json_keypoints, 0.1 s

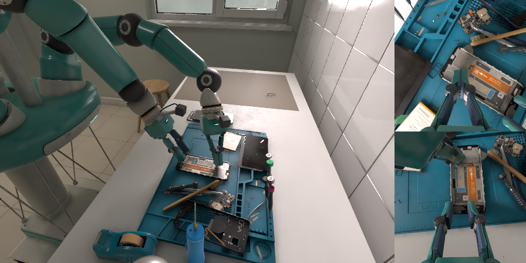R 586 -24 32, 58 -4 -81, -6 -100 0, 27. L 698 -28 24, 23 -46 -86, -90 -44 -1, 0. Camera 737 -473 451, -18 79 -59, 97 22 0
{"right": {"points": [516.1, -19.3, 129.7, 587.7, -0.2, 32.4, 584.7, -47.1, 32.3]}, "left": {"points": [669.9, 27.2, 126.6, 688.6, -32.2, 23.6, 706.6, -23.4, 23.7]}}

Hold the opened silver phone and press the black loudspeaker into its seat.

{"right": {"points": [516.8, -18.9, 126.2, 588.6, 2.8, 28.9, 584.9, -50.2, 28.9]}, "left": {"points": [669.2, 26.9, 120.3, 687.0, -32.1, 16.9, 705.0, -23.4, 16.9]}}
